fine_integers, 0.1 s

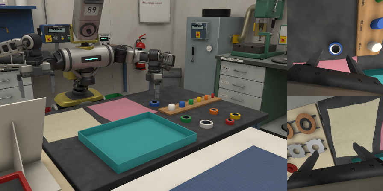R 309 -348 166, 0 0 -100, 0 100 0, 110. L 370 231 64, 0 0 -100, 94 -34 0, 74. Base. Camera 1395 -621 473, -76 58 -30, 61 80 0
30927,-34790,16573,-8,31415,-8,11000,37032,23118,6407,25678,18044,0,7400,0,0,0

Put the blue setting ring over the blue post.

30932,-34793,16581,-10,31414,-8,11000,37071,23133,6445,25732,18009,-12,7400,-8,0,-1
